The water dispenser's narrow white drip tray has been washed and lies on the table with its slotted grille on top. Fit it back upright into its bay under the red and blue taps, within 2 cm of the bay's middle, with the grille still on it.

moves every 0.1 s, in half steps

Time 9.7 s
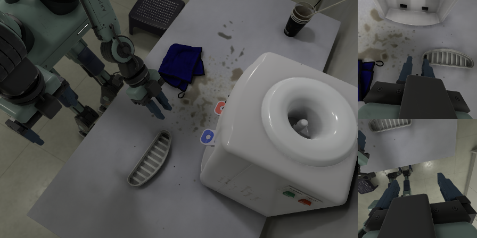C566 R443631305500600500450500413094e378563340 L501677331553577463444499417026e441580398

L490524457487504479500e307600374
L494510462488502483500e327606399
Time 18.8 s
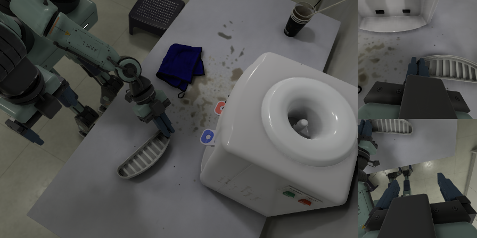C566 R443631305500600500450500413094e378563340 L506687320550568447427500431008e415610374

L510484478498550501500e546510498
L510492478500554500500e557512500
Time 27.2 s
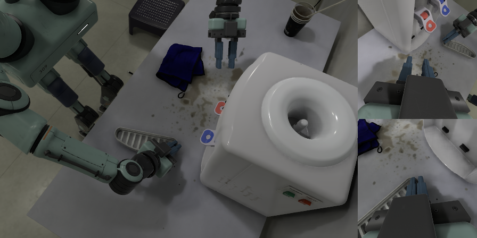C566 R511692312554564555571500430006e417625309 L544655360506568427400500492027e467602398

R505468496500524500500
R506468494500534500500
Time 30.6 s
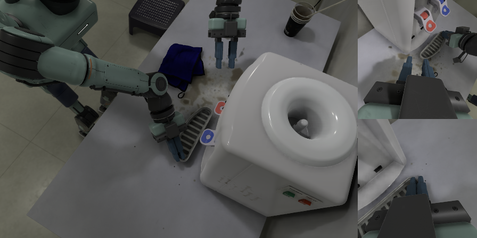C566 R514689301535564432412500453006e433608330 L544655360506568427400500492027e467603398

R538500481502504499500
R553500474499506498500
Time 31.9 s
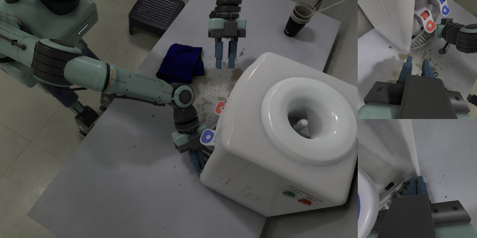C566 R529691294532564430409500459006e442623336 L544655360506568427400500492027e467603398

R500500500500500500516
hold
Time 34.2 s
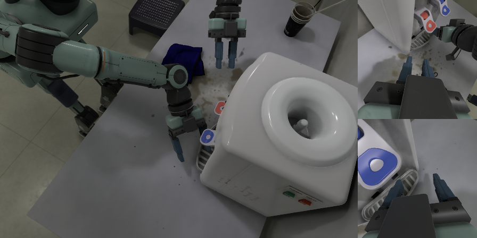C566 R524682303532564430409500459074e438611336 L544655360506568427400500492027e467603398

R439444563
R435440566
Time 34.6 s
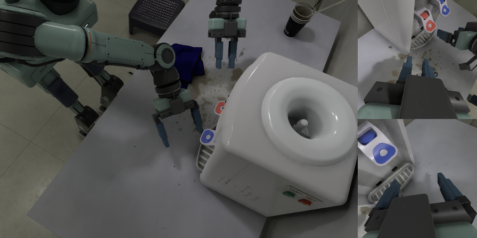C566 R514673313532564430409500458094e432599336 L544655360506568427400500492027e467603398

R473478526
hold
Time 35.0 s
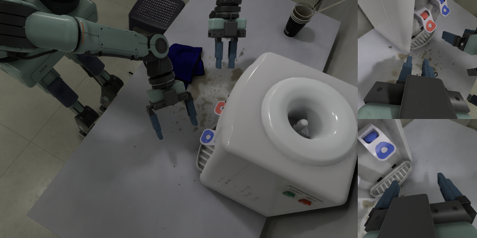C566 R511670316532564430409500459094e430596337 L544655360506568427400500492027e467603398

hold
hold
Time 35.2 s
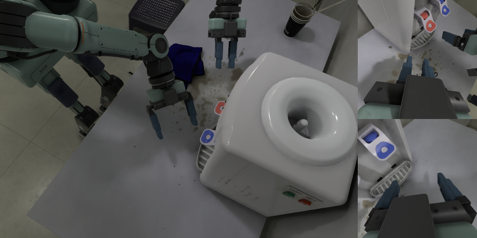C566 R511670316532564430409500459094e430596337 L544655360506568427400500492027e467603398

hold
hold
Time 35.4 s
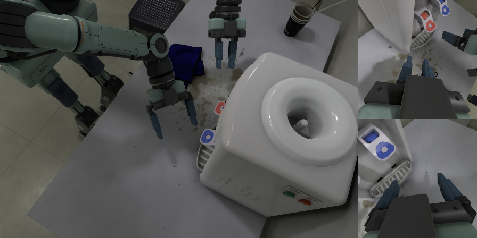C566 R511670316532564430409500459094e430596337 L544655360506568427400500492027e467603398

hold
hold
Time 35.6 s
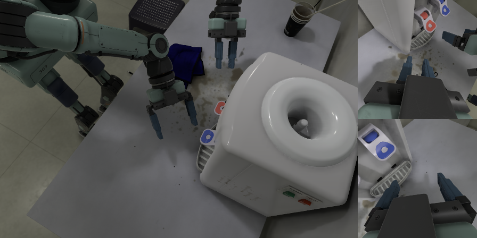C566 R511670316532564430409500459094e430596337 L544655360506568427400500492027e467603398

done
